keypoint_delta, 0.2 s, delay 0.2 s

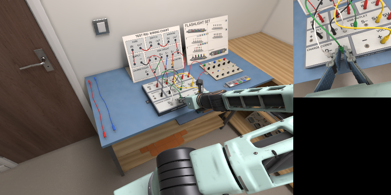R 196 614 526, -28 72 63, 92 0 40, 10. Base. Camera 684, 0 75 66, 100 0 0

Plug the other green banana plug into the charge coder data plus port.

R500511501512503500492504492 B500500500
